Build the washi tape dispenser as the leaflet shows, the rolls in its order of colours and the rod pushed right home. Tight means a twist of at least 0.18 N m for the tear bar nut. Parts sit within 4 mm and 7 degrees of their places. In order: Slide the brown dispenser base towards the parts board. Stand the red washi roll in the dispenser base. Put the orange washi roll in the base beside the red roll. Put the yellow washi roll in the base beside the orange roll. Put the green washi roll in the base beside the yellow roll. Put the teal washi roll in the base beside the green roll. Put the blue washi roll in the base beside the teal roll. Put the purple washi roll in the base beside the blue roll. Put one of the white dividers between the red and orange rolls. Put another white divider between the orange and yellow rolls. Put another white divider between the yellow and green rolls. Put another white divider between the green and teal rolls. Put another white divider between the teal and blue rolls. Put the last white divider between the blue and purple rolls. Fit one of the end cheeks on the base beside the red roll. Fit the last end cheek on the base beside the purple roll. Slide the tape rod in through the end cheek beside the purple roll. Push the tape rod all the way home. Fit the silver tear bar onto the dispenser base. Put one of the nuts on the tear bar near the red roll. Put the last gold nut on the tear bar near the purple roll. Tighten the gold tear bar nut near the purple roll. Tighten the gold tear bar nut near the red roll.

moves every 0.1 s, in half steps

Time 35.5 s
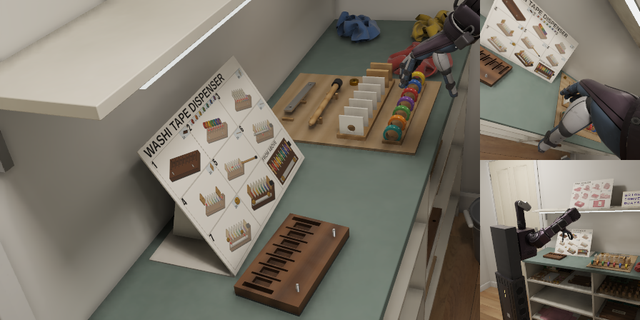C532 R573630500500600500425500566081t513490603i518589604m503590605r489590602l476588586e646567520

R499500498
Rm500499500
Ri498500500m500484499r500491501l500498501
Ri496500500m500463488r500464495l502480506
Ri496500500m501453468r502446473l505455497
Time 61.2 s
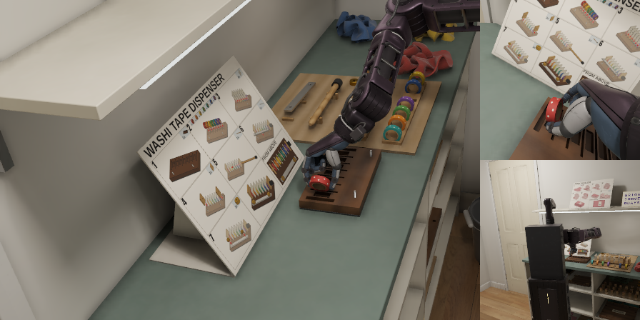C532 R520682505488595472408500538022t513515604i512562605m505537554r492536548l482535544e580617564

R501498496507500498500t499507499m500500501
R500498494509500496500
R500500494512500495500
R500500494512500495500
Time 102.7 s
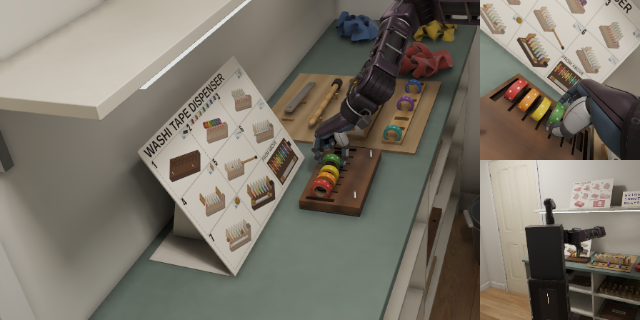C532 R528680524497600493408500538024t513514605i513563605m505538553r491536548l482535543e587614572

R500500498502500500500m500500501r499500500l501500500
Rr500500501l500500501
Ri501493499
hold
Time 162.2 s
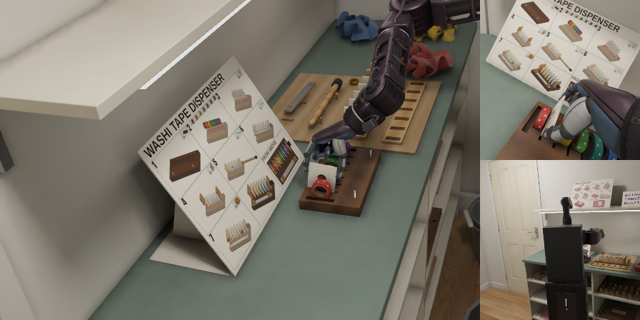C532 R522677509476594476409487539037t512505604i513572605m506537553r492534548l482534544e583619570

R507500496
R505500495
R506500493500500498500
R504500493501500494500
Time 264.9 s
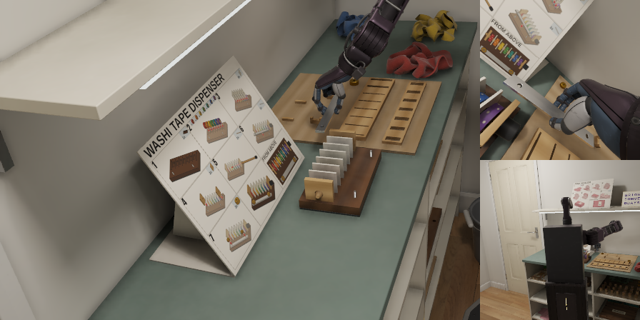C532 R534671564499600499408499540017t512524604i519553605m505554605r492534548l482534543e599601601

R526484391502498499500e458490446
R526484391e457478435
R526482391e456458421
R527484393502498499500e459452409
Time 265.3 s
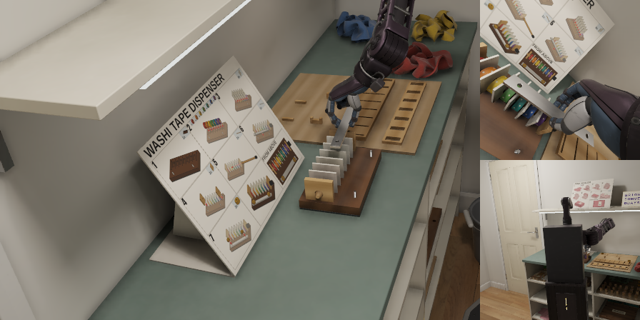C532 R540668541499600500408499539017t512524604i519553605m505554605r492534548l482534543e590596587

R527494393e464460400
R524512399502498499500e469488405
R518544420e473522421
R513570448
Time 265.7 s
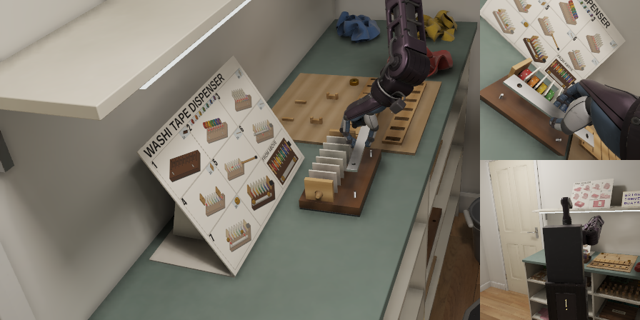C532 R545672520500600502408499538017t512524604i519553605m505554605r492534548l482534543e583593567

R509566473
R504544491
R502522499
hold
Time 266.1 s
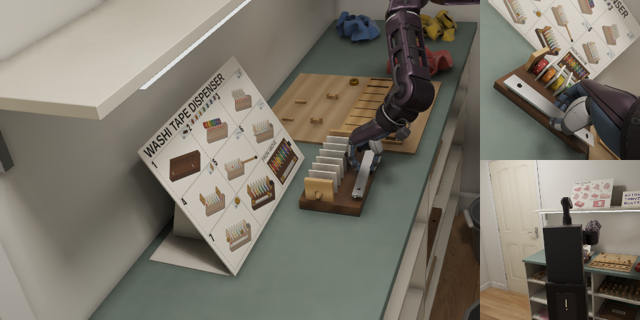C532 R545682517500600502408499538017t512524604i519553605m505554605r492534548l482534543e581601563

hold
hold
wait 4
R500500498
R500500498502502500500t503516495i499489496m500493497r500501499l500501500
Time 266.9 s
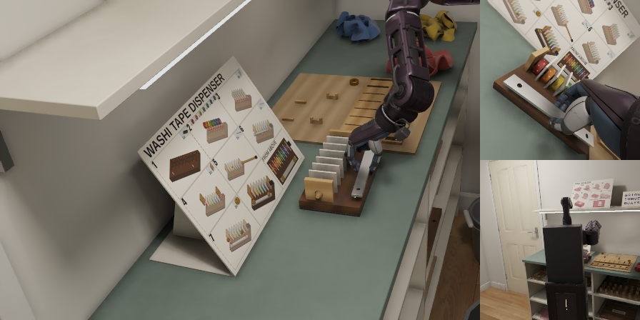C532 R545682517500600502408499538017t512524604i519553605m505554605r492534548l482534543e581601563

R499500498501504502500
R499498498501504502500
R499498498501504502500
R499498498501504502500
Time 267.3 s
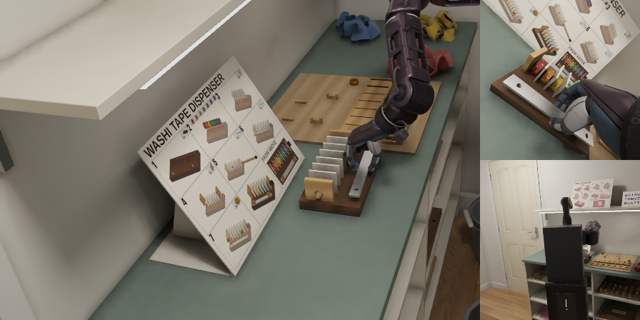C532 R545682517499600503409498541017t512523604i520552605m505554604r492535547l482535543e580602562

R499500498501504502500
R499500498501504502500
hold
R500498500502502500500
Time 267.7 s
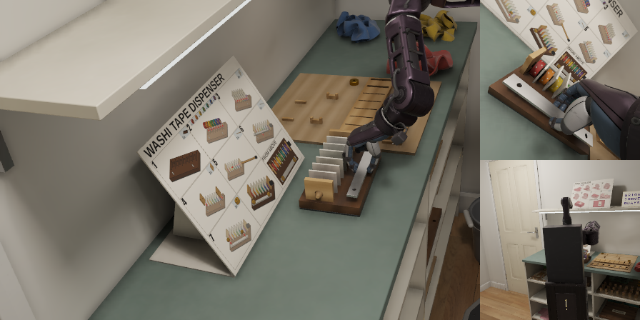C532 R544682517497600504410496543017t512523604i520552605m505554604r492535547l482535543e580602561

R500500500
R500502498
R502504499
R502504499
R500498498
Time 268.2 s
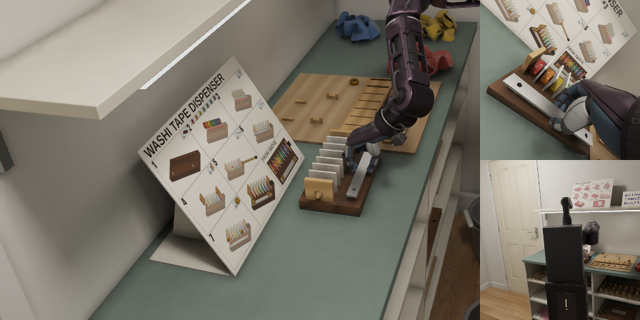C532 R544683517497600504410495544017t512523604i520552605m505554604r492535547l482535543e580603560

R502498499
hold
hold
hold
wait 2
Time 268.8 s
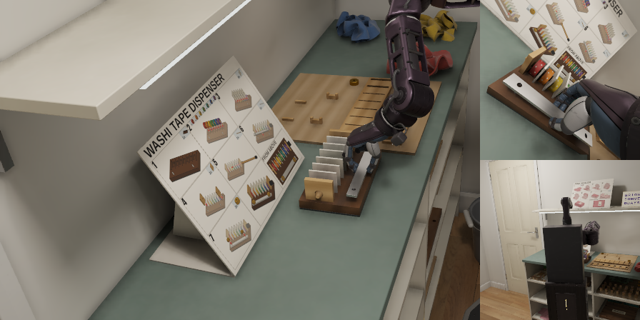C532 R544683517497600504410496544017t512523604i520552605m505553604r492535547l482535543e580603560

R502498500500500498500
R502498500501500496500
R502498500501500496500
hold
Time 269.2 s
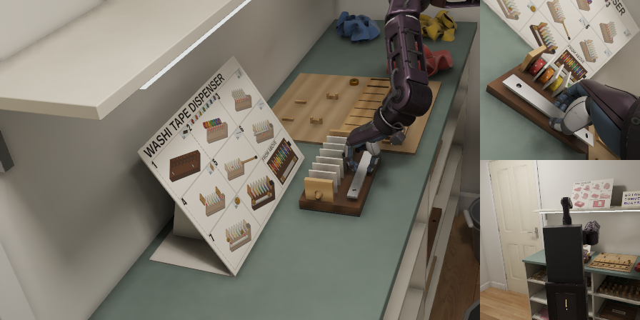C532 R544683517500600505410498544017t512523604i520552605m505553604r492535547l482535543e580602560

hold
R500500498
R500502498
hold
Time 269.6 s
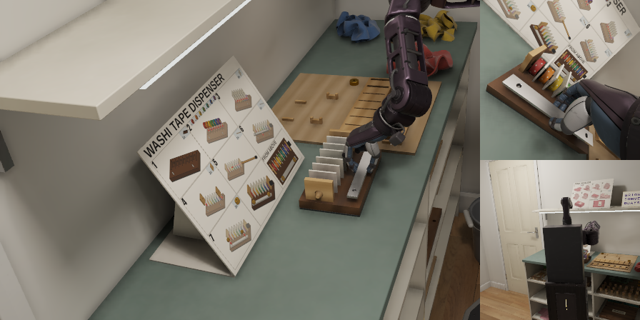C532 R544683517500600505410498544017t512523604i520552605m505553604r492535547l482535543e580603560

R502502499
R502504499
R502506499
R500508498
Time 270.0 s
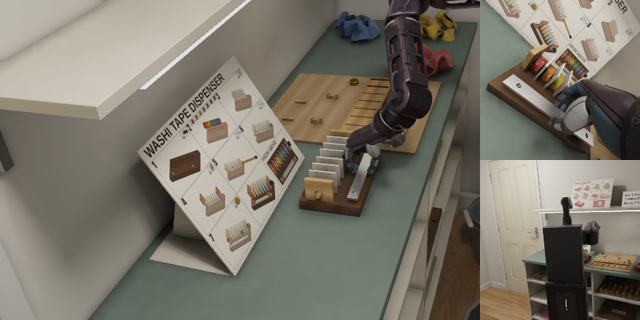C532 R544684517500600505410498544017t512523604i520552605m505553604r492535547l482535543e580603560

R500510498t504517495r499501500
R502510499
hold
R502498499
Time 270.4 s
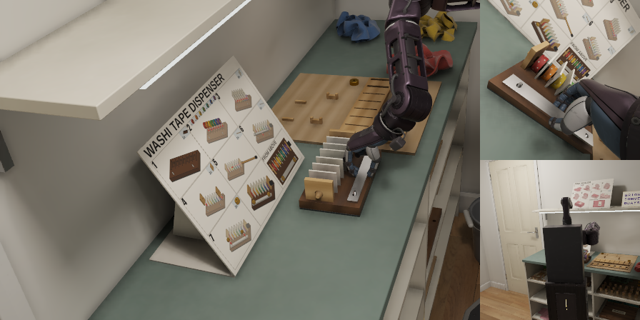C532 R544686517500600505410498544017t512523604i520552605m505553604r491536547l482535543e580605560

hold
hold
hold
hold
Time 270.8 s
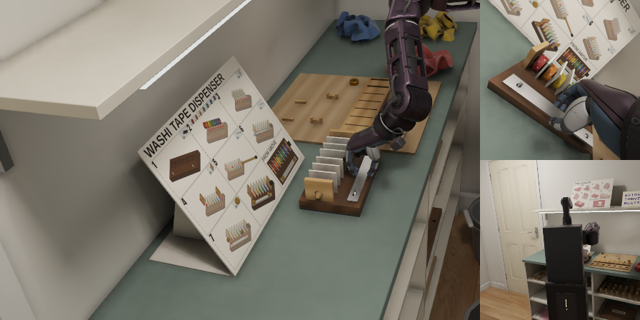C532 R544686517500600505410498544017t513523604i520552605m505553604r491536547l482535543e580605560

hold
Rt503515496i498491497m500494498
R502500499t501507498i499496499m500497499
R505500497t500499500i500501500m500501500
R505498497t500498500i501503500m500503500
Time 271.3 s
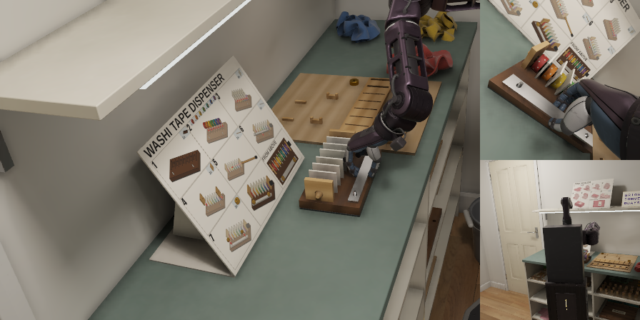C532 R544686517500600505410498544020t512522604i520554605m505555605r491536547l482535543e580605560

R505494497t500497500i500503500m500503500
R505488497
R507478496t500499500
R507470496i500502500m500501500r500500501l500500501e501468494
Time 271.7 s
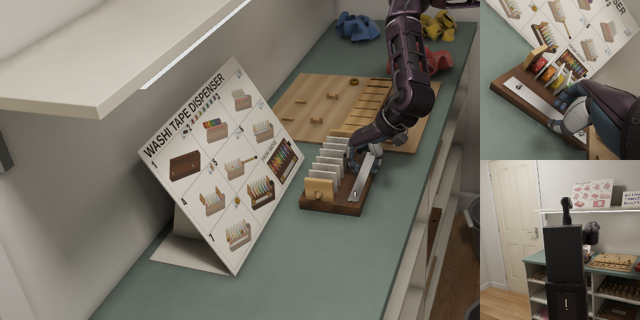C532 R545682517500600505410498544024t512520604i520556605m505557605r491536547l482535543e580603560

R505470497i500502500r500498505l500498505e502458490
R502468499i500502500r500499504e503462495
R502454499m500501501l500500502e506462501
R500436498r501499503l501500501e512442503
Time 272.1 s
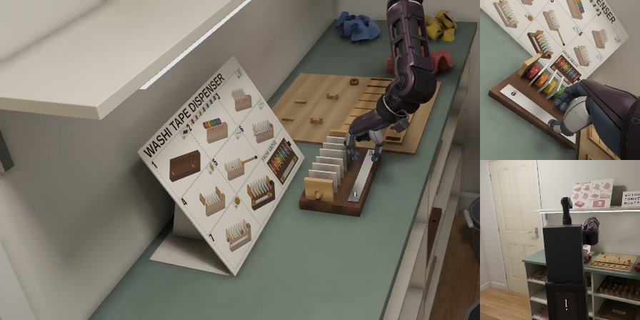C532 R546674517500600505410498544026t512520604i520558605m506558605r491535552l481533547e581595560

R500426498l501500501e516430496
R502428499r500499503e516438500
R502446499l500500501e513460505
R502466499l500500502
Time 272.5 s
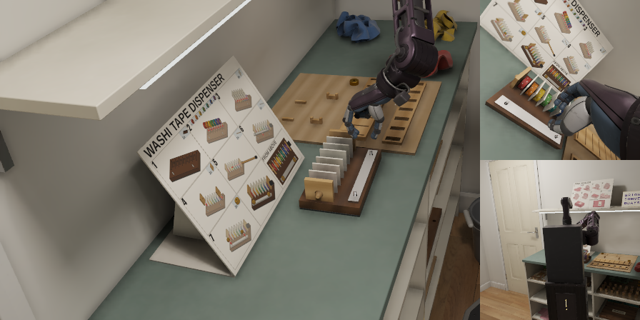C532 R546660517500600505410498544026t512520604i520558605m506558606r492533555l482533549e584582560

R500484498
hold
hold
hold
B503502495
